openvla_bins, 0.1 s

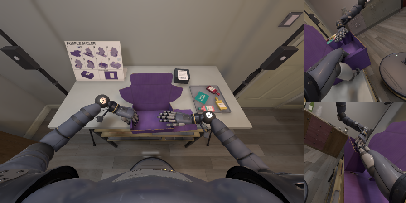R 114 155 638, -55 53 65, -83 -44 -35, 28, tips 48 106 75, 27 143 97, 4 154 102, -18 145 97, -40 124 84. L -123 141 633, 20 73 65, -98 10 19, 6, tips 16 -38 123, 20 -60 125, 4 -58 125, -12 -57 121, -27 -60 109. Base. Head 0 54. Camera 919, 0 -58 -81

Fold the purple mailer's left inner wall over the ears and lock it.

128 128 128 128 128 128 76 128 128 128 128 128 128 128 128 128 128 128 128 128 128 128 128 128 125 114 130 129 22 128 128 128 128 128 128 128 127 128 128 128 128 128 128 128 128 128 128 128 128
